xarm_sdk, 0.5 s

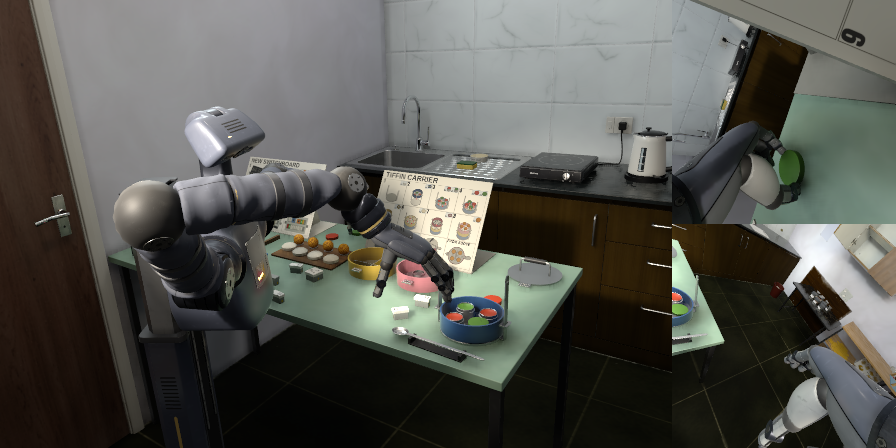R 462 -270 323, 0 0 -100, 100 0 0, 96, tips 15 -12 123, 21 106 124, 4 106 125, -13 107 122, -28 104 102. L 289 879 15, -17 30 -94, -87 -50 0, 29, tips 15 -15 124, 15 -75 125, 6 -43 69, -10 -40 62, -21 -39 56. Base. Camera 440 -1147 764, -11 94 -33, 99 9 -7
right.set_servo_cartesian([462.4, -270.4, 323.3, -180.0, 0.0, 90.0])
right.set_gripper_position(850)
right.move_thumb(14.9, -12.0, 123.1)
right.move_index(21.1, 105.7, 124.2)
right.move_middle(4.0, 106.3, 125.3)
right.move_ring(-12.5, 106.7, 121.6)
right.move_little(-28.1, 104.4, 102.2)
left.set_servo_cartesian([289.1, 879.0, 15.1, 179.9, 19.9, -60.3])
left.set_gripper_position(255)
left.move_thumb(14.8, -15.4, 124.4)
left.move_index(14.8, -75.0, 125.3)
left.move_middle(6.4, -43.2, 69.0)
left.move_ring(-9.9, -40.2, 61.6)
left.move_little(-20.7, -39.2, 55.6)
base.move(0.0, 0.0, 0.0)

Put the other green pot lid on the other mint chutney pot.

right.set_servo_cartesian([462.4, -270.2, 323.4, -180.0, 0.0, 90.0])
left.set_servo_cartesian([289.9, 878.2, 110.5, 179.9, 19.9, -60.3])
left.set_gripper_position(126)
left.move_thumb(15.9, -34.2, 121.3)
left.move_index(16.9, -56.8, 121.6)
left.move_middle(6.5, -44.3, 63.0)
left.move_ring(-9.8, -41.2, 57.7)
left.move_little(-21.1, -40.6, 51.4)
base.move(-0.3, 0.0, 0.0)
